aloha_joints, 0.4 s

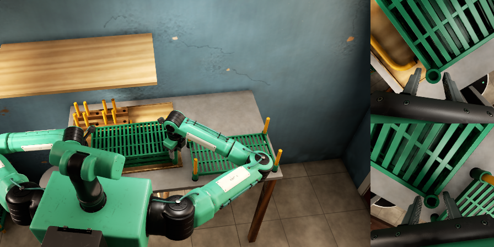R joints 73 46 -72 118 82 -100 11, 499 -188 90, 0 0 -100, 86 -51 0, 44. L joints 74 53 -78 139 -104 92 -127, 407 179 90, 13 -7 -99, -51 -86 -1, 44. Torso joints 560. Base. Camera -440 -330 1363, 66 7 -75, 10 -99 0
[1.300, 0.925, -1.355, 2.418, -1.810, 1.605, -2.224, 0.40, 1.267, 0.800, -1.262, 2.064, 1.423, -1.742, 0.187, 0.40, 0.560, 0.000, 0.000, 0.000]

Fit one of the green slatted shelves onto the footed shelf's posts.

[1.299, 0.926, -1.353, 2.419, -1.809, 1.602, -2.224, 0.02, 1.267, 0.800, -1.262, 2.062, 1.425, -1.743, 0.186, 0.00, 0.560, 0.000, 0.000, 0.000]
